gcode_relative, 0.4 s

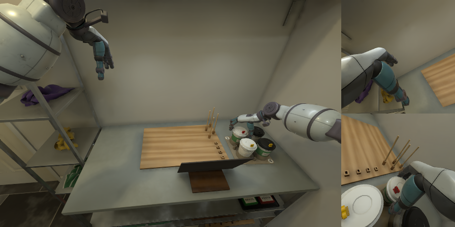R 748 -560 109, 0 -2 -100, 80 59 -1, 103, tips 21 -4 153, 33 120 154, 9 120 155. L 743 196 562, 0 0 -100, -100 0 0, 119, tips 22 14 152, 30 -130 154, 6 -130 154. Base. Camera 139 -10 746, 81 -10 -58, -12 -99 0

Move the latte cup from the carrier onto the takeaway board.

T1 G91 G1 X0.0 Y0.0 Z0.0 A0.0 B0.0 C0.0 S80.7
T1 M100 (thumb) 0.0 13.2 0.7
T1 M100 (index) 0.4 -12.6 0.1
T1 M100 (middle) 0.0 -12.5 0.0
